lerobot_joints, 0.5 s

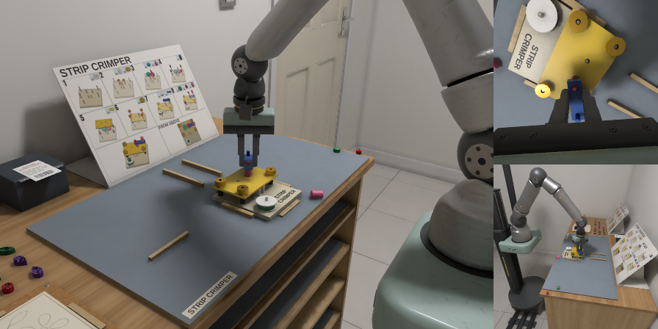R joints 21 32 17 109 -14 41 -121, 525 -63 77, 0 0 -100, 82 57 0, 19. Torso joints 496. Base. Camera 23 670 486, 51 -74 -43, -82 -57 1
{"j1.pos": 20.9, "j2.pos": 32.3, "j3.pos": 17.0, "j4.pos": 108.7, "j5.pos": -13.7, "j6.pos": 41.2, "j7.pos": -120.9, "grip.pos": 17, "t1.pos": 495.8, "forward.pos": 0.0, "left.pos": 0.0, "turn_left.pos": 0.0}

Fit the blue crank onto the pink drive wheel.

{"j1.pos": 21.0, "j2.pos": 32.1, "j3.pos": 17.1, "j4.pos": 108.6, "j5.pos": -13.7, "j6.pos": 41.5, "j7.pos": -120.9, "grip.pos": 31, "t1.pos": 495.8, "forward.pos": 0.0, "left.pos": 0.0, "turn_left.pos": 0.0}
